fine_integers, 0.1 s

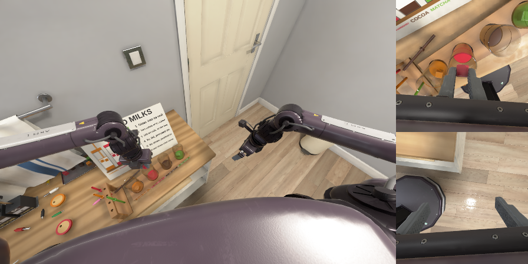R 388 -277 165, 20 16 -97, 64 -77 0, 110. L 390 188 160, 0 1 -100, -11 -99 -1, 19. Base. Camera 127 -15 746, 57 -10 -82, -18 -98 0
38812,-27651,16533,-28489,-10364,-3710,11000,39032,18834,15993,-31296,1791,-45,1935,0,0,0

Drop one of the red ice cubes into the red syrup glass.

38759,-27610,16563,-28495,-10370,-3713,11000,38906,18529,15821,-31341,1849,-42,1662,-16,19,0
